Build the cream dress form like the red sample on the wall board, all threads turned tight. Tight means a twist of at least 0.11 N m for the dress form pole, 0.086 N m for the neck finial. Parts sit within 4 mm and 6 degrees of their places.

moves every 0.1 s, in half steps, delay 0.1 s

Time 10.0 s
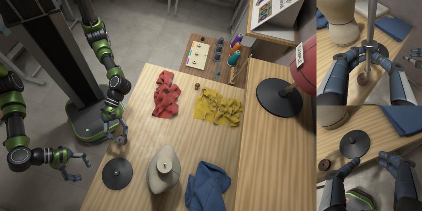C563 R424711273563569465446507416041t500471645i512529646m488529646e341667355 L462693303527547416406493466009t500512645i512487647m488486647e425670433

R545540498462446481500t500515496i500489498m500488498 L476538370453516472500
R563546489475462487500t500502500i500498500m500498500 L500542367470510482500
R563542487t500508498i500492499m500493499 L512536388
R552532490t500492502i500503501m500504501 L514526418
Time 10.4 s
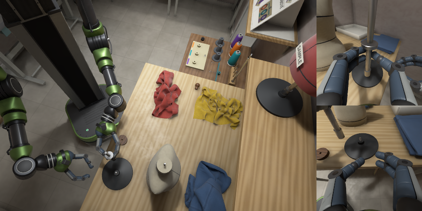C563 R430716273580555474474492404023t500482643i512522645m488521645e345664347 L456697284524516404403501476009t500512645i512487647m488486647e430669421

R531518496t500494502i500503501m500503501 L509514453
Rt500493502 L504504480498500499500
R506500502498500499500
R501498503
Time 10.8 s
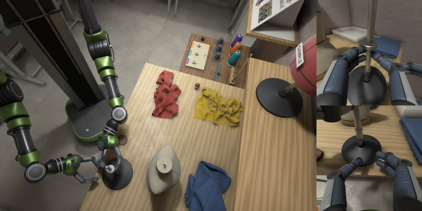C563 R437721271581553476477490403032t500475645i512524646m488524646e349661341 L458701273523513404403502477009t500512645i512487647m488486647e434666409

Lt500489496i500512495m500512495
hold
hold
hold
